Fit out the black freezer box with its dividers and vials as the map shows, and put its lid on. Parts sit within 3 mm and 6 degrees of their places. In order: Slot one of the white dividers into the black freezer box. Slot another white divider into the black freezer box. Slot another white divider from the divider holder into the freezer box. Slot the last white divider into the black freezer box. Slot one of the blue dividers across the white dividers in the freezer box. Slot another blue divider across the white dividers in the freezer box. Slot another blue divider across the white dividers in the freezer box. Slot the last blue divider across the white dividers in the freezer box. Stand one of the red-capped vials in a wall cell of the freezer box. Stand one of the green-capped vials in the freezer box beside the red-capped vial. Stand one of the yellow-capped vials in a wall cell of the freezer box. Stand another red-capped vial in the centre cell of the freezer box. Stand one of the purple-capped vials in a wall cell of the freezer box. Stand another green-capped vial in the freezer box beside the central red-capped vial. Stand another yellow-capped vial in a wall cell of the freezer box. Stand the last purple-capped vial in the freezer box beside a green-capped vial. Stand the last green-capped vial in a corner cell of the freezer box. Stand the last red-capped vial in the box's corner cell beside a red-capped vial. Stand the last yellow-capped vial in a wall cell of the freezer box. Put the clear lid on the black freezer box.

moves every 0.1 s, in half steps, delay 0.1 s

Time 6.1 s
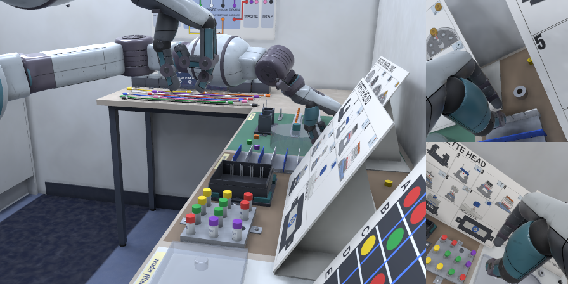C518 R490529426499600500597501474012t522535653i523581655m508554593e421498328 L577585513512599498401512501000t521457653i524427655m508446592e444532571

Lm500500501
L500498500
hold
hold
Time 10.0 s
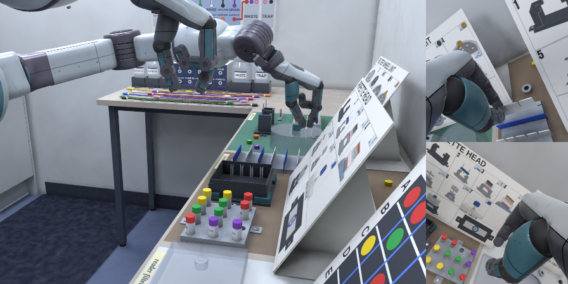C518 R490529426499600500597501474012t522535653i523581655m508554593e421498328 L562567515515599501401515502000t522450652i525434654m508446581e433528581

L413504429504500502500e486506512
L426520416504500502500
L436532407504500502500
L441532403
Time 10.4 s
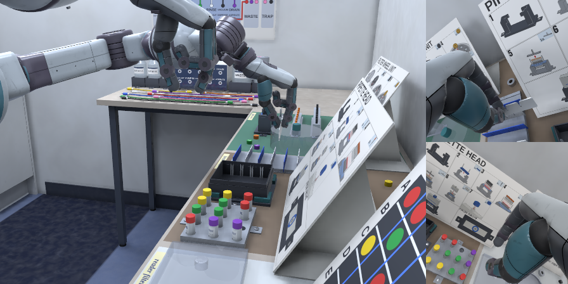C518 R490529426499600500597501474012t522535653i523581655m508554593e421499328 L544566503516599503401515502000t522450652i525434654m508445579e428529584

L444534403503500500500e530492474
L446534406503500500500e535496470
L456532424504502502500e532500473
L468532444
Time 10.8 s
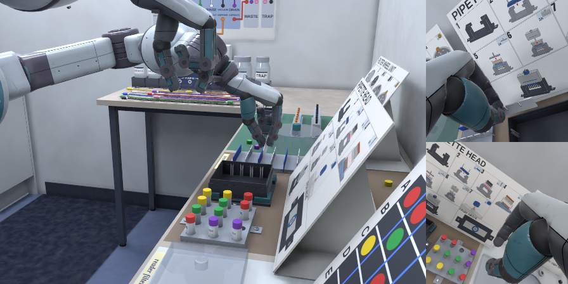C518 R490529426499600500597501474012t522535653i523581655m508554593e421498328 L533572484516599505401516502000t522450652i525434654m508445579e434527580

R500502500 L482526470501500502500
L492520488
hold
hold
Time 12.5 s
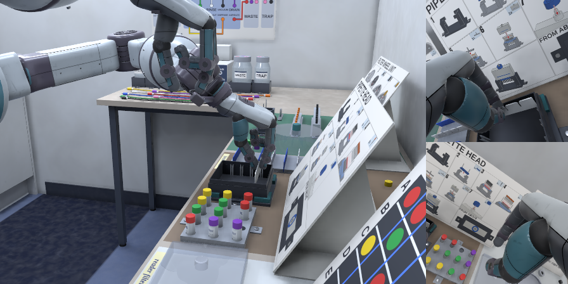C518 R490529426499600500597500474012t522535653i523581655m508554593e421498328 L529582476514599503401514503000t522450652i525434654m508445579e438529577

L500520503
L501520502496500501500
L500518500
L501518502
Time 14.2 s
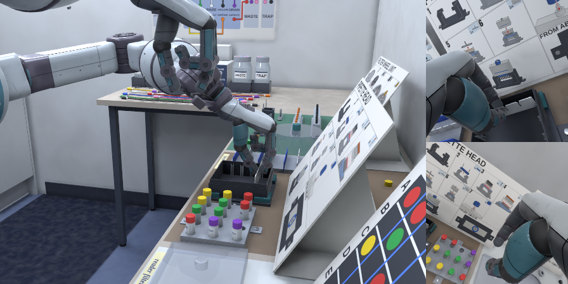C518 R490529426499600500597501474012t522535653i523581655m508554593e421499328 L529583478513599499401513503000t522453653i525431654m508445579e435531579

L513464583t500502500i500497500m500502504
L523488601t500502500m500501509
L541502604t500502501i500497501m500501509
L558508595m500500503e473518523
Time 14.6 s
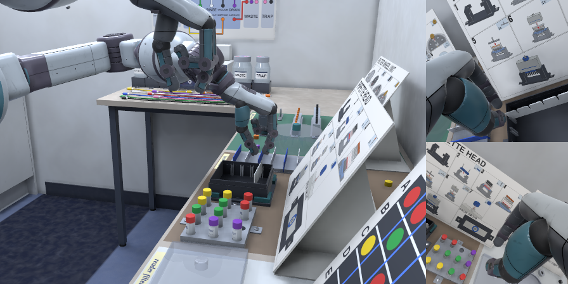C518 R490529426500600500597500474012t522535653i523581655m508554593e421499328 L533579497513599499401513503000t521456653i524428655m509446587e425532587

L576508580t500501500m500500503
L588508569499500498500m500500503
L595506559m500499504
L592510553m500499503
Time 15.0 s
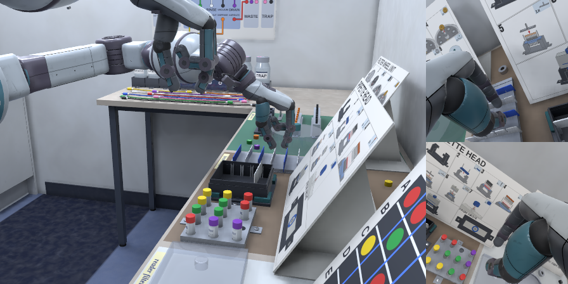C518 R490529426500600500597500474012t522535653i523581655m508554593e421499328 L550580512513599498401513503000t521457653i524426655m509446591e427533586

L571520537
L548532525
L522532510
L508522503e504512499
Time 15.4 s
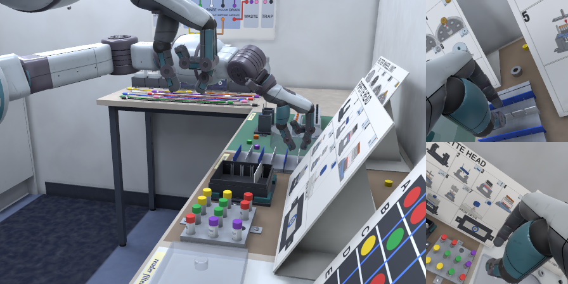C518 R490529426500600500597500474012t522535653i523581655m508554593e421499328 L561585517513599498401513503001t521457653i524426655m509446592e431533583

hold
L500502500500498500500
hold
L499500498
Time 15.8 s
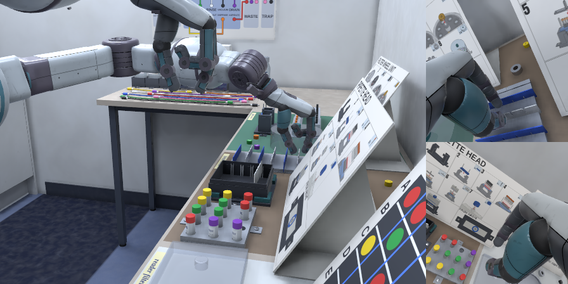C518 R490529426500600500597500474012t522535653i523581655m508554593e421499328 L561586517513599498401513502001t521457653i524426655m509446592e431534583

hold
Re499492498 L499492498e497486500
L499478498
L487462488
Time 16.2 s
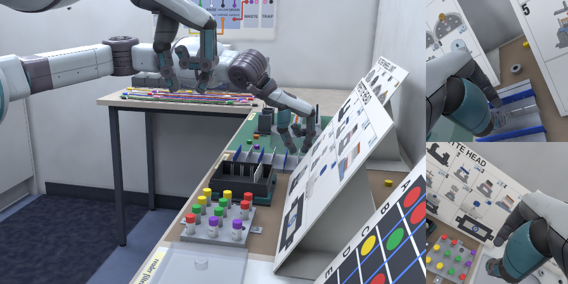C518 R490528426500600500597500474012t522535653i523581655m508554593e421498328 L561584517514599498401514502001t521457653i524426655m509446592e431532583

L464460470
L446458449
L430470436
L422480430
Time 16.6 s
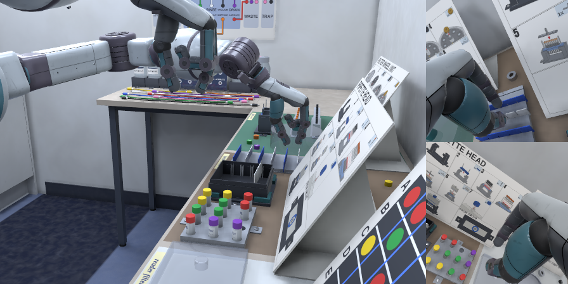C518 R490529426499600500597501474012t522535653i523581655m508554593e421498328 L551577508514599498401514502001t521457653i524426655m509446592e428530585

L421484426e495500504
L427486420
L430492415
L436492410
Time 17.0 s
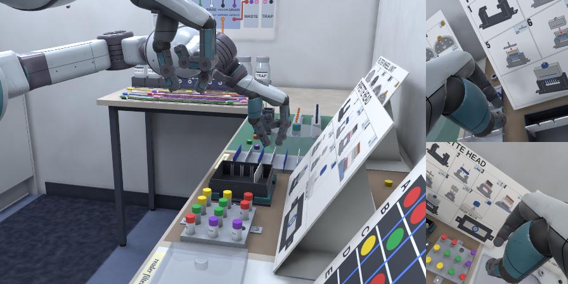C518 R490529426499600500597501474012t522535653i523581655m508554593e421498328 L538574495514599498401514501001t521457653i524426655m509446592e428529585

L441494406
L448498405e538484465
L454500406e541486462
L462510419e538492465
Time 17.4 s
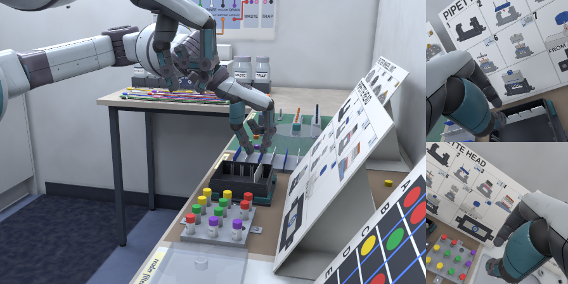C518 R490529426499600500597501474012t522535653i523581655m508554593e421498328 L525574474514599498401514502001t521457653i524426655m509446592e435525578

L475522443
L485530470
L495524488
L499514498
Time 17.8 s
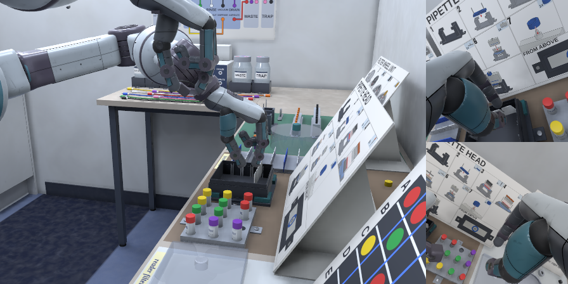C518 R490529426499600500597501474012t522535653i523581655m508554593e421498328 L521578466513599498401513502001t521457653i524426655m509446592e440525574

L500508500
hold
hold
hold
hold
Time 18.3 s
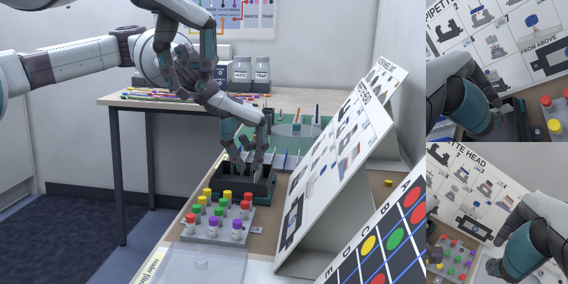C518 R490529426499600500597500474012t522535653i523581655m508554593e421498328 L521579466513599498401513502001t521457653i524426655m509446592e440525574

L501504502
L501508502
L500512500
L500512500
L500512500
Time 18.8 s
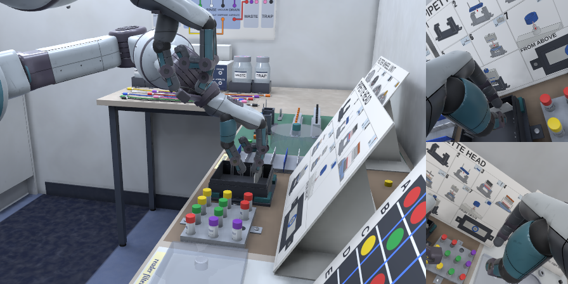C518 R490529426499600500597500474012t522535653i523581655m508554593e421498328 L522581466513599498401513502001t521457653i524426655m509446592e440526574

L500512500
L500510500
L500510500
L500510500
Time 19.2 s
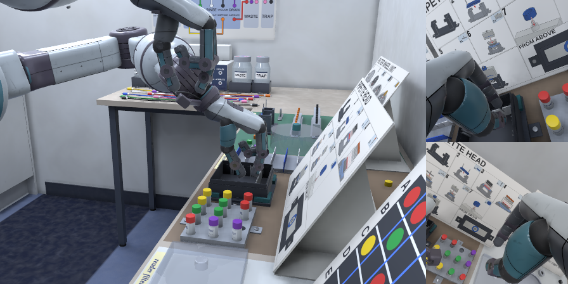C518 R490529426499600500597500474012t522535653i523581655m508554593e421498328 L522583466513599498401513502001t521457653i524426655m509446592e440526574

L500512500
hold
hold
hold
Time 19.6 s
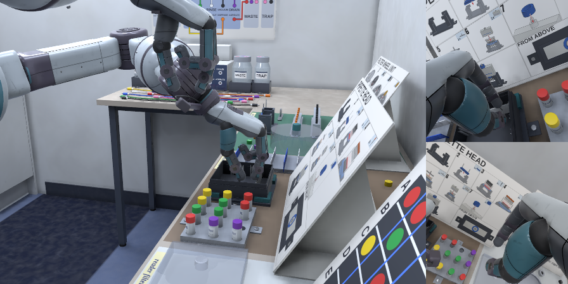C518 R490529426499600500597500474012t522535653i523581655m508554593e421498328 L522585466513599498401513502001t521457653i524426655m509446592e440527574

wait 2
L500484500
L503464503
L513444521e486488512
L524440543e477496522
L540458571
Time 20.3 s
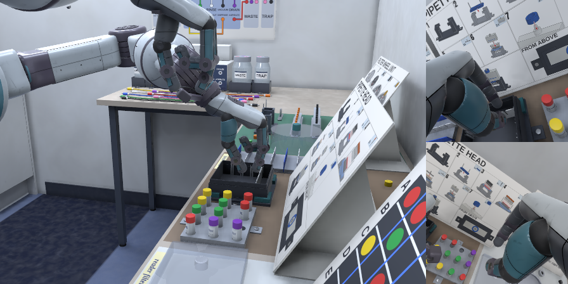C518 R490529426499600500597501474012t522535653i523581655m508554593e421498328 L522579467513599498401513502001t521457653i524426655m509446592e439525575

L550484589
L556500599
L557502601e463518534
L558504598e468522530
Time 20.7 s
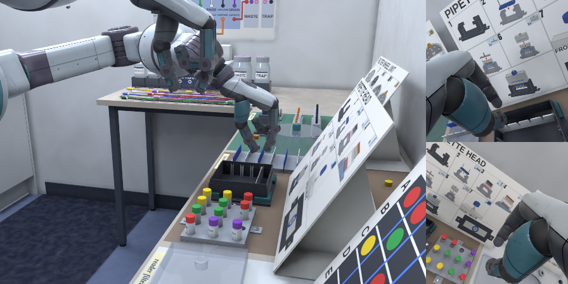C518 R490529426500600500597500474012t522535653i523581655m508554593e421498328 L533573486513599498401513502001t521457653i524426655m509446592e430527583

L561506596
L567512590
L573518585
L579528574
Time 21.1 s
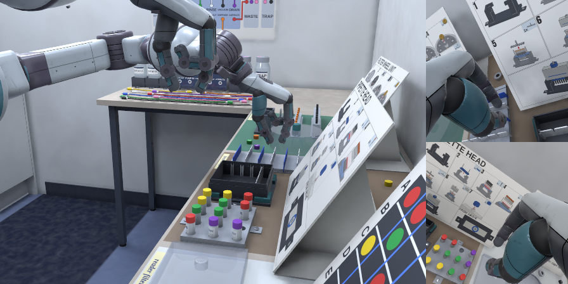C518 R490529426500600500597500474012t522535653i523581655m508554593e421498328 L544574503513599498401513502001t521457653i524426655m509446592e427529585

L579536562
L562544542e521516487
L539546524
L518538511
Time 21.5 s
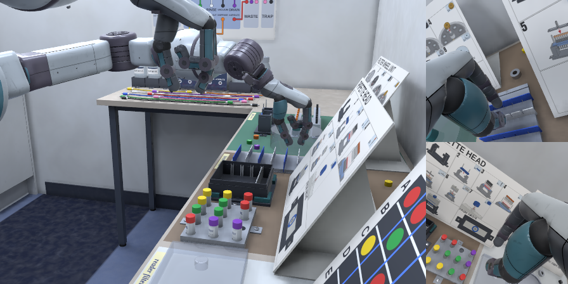C518 R490529426500600500597500474012t522535653i523581655m508554593e421498328 L560582517512599498401513502001t521457653i524426655m509446592e431532583

L504522502
hold
L499502498
hold
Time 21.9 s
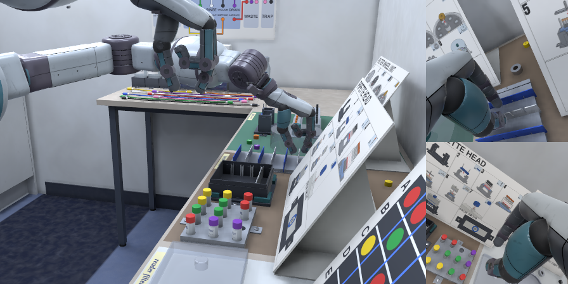C518 R490529426499600500597500474012t522535653i523581655m508554593e421498328 L561586517513599498401513502001t521457653i524426655m509446592e431532583

hold
L502514499
L502526499
L500530497
